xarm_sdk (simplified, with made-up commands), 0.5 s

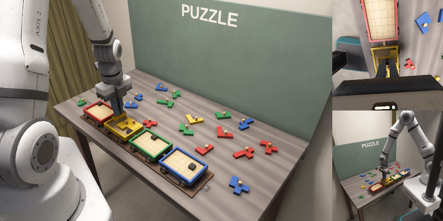R 348 293 85, 0 0 -100, 97 24 0, 8. Base. Camera 115 -399 589, 43 69 -58, 84 -55 -3
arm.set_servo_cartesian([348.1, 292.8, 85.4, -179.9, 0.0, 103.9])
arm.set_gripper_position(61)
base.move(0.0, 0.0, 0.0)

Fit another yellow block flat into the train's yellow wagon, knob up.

arm.set_servo_cartesian([348.2, 292.9, 78.1, -179.9, 0.0, 103.4])
arm.set_gripper_position(0)
